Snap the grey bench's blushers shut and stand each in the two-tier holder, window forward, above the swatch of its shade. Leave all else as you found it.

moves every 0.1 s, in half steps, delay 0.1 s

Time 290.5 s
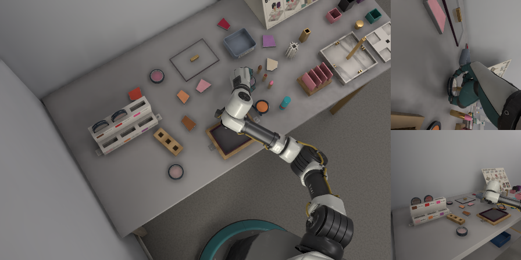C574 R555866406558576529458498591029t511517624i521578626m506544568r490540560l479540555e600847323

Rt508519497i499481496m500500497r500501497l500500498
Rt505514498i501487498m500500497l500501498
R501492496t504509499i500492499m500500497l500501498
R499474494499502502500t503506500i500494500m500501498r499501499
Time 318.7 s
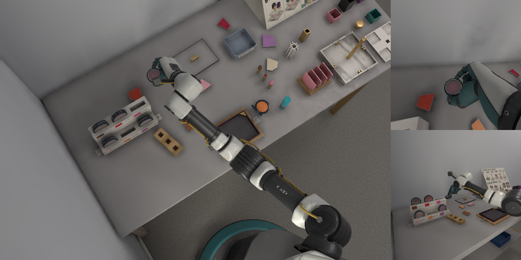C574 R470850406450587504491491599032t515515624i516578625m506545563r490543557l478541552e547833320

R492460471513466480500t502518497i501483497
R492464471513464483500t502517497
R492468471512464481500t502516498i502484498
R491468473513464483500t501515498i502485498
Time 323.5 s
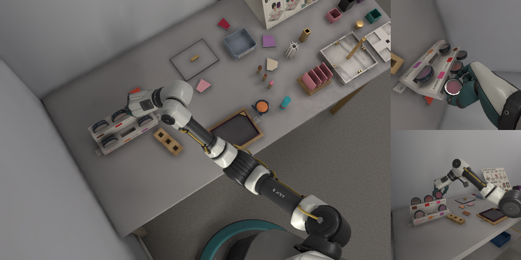C574 R456838376467578553415500448032t516514624i515579626m506545563r490543556l478541551e542832316

R508512483522500514500
R508512486520500513500
R506512489517500511500t501511499i501488499
R503506492511500506500t500504500i500496500
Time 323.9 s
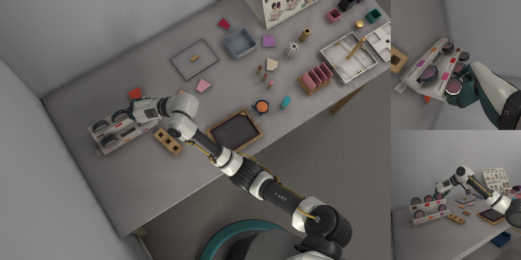C574 R457840374462568562415500448032t515515625i515579626m506545563r490543556l478541551e547841312

Rt500499500i500501500
Rt500497500i500503500
Rt500496500i500504500
R501496498
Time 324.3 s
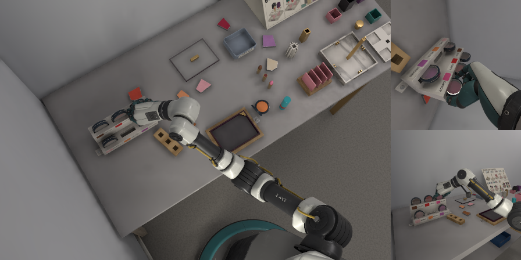C574 R457841374460564565415500448036t515513625i515581626m506545563r490543556l478541551e549843310

Rm500499503r500499502l500499501
Rm500498507r500497503l501498505
Rm500498507r500498506
Rm500500506r500499504
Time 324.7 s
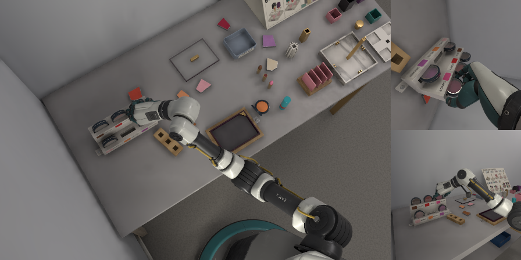C574 R457841374460564565415500448039t515510625i515584626m506543568r490541559l478540554e549843310

Rm500500504l500500502
Rm500500503r500500502l500500502
Rt500501500m500500502
Rr500500502l501500502
R505486491r500500502
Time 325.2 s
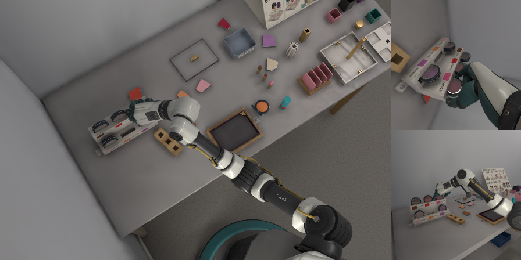C574 R457841374460564565415500448039t515510625i515584626m506543574r490541563l478539557e549843310

R512468481r500500502l500500502
R526456477497498498500t500486500i500513500r500500502
R539458479491496493500t499483500i500517500l500500501
R553472490481492488500t500486499
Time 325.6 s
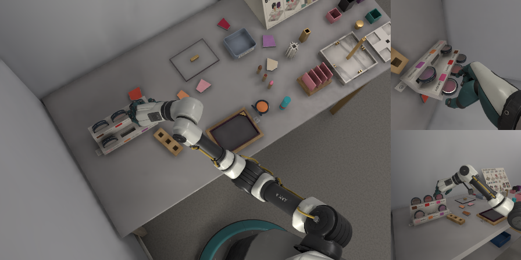C574 R460836371460566564415500447050t515502625i515592626m506543574r490540566l478539559e549844311

R567486501474488485500t500495499
R578494507469486484500
R581498510465488483500
R582498508465488483500
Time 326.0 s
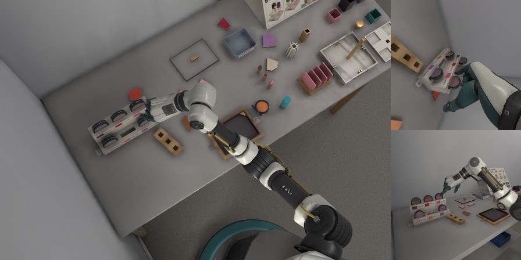C574 R474834371463580548419498441063t515493624i515600625m506543574r490541566l478539560e558840321

R582500508464488485500
R584500506463488486500
R587500509463490486500
R588500510461492488500
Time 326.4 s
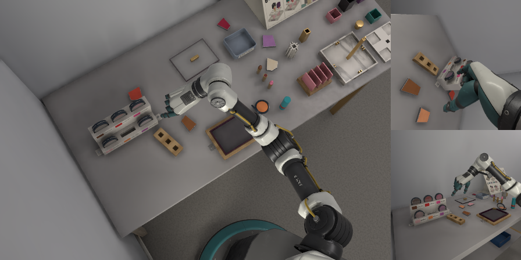C574 R491835371469592524424491436063t515493624i515600625m506543574r490541566l478539560e574832334

R591500510462492491500
R595502511459492494500
R599502509460492497500
R601504510461492498500
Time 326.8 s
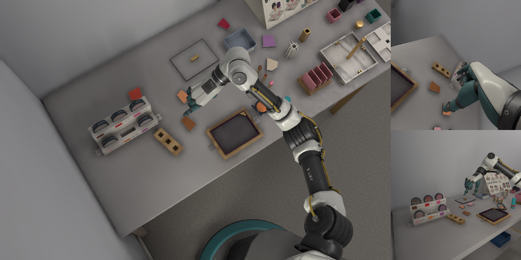C574 R509837373474597496427478436063t515493624i515600625m506543574r490541566l478539560e590823341

R601504507462492501500
R586502506468494503500
R566500503476496504500
R540498501486498502500
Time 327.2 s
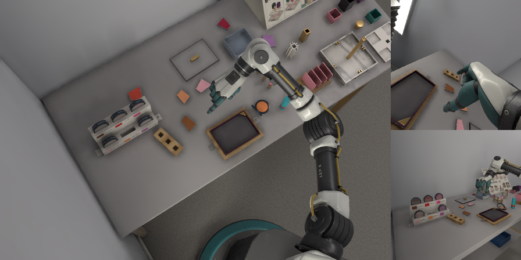C574 R528838374474593473430462440064t515493624i515600625m506543574r490540566l478539560e604814344

hold
hold
hold
hold
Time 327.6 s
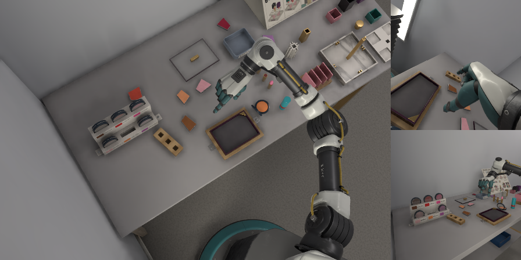C574 R531838374474591468430459441064t515493624i515600625m506543574r490540566l478539560e606812344

hold
B496497500
B488491499
B479485498
R511496499 B473480497
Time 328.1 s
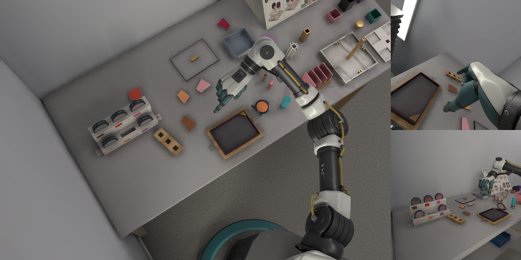C574 R533838375474591468430460441064t515493624i515600625m506543574r490541566l478539560e609812344

B468476497
B467474496
B467475496
B471479497
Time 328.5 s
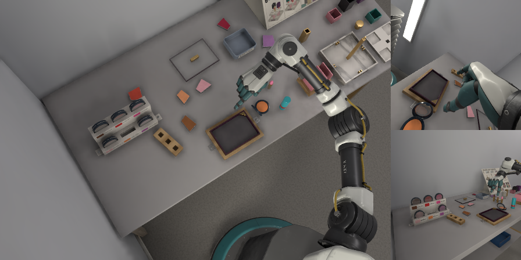C574 R552838378473591469430459442064t515493624i515600625m506543574r490541566l478539560e626812347

B476483498
B484488498
B492494499
hold
